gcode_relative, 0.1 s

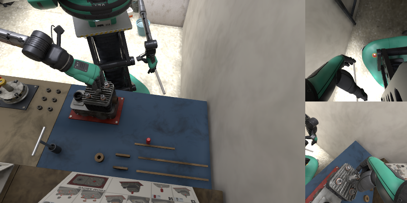R 411 -92 993, -1 -1 -100, 30 95 -1, 8, tips 14 31 124, 15 64 126, 6 44 73, -10 41 64, -21 39 59. L 73 212 636, -59 -27 -76, -63 -43 65, 96, tips 15 12 123, 21 -106 124, 4 -106 125, -13 -107 122, -28 -104 102. Base. Camera 811 -29 1522, -44 20 -87, 31 95 6

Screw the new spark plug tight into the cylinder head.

T1 G91 G1 X-0.4 Y-0.2 Z0.3 A0.0 B-0.1 C10.0 S8.1
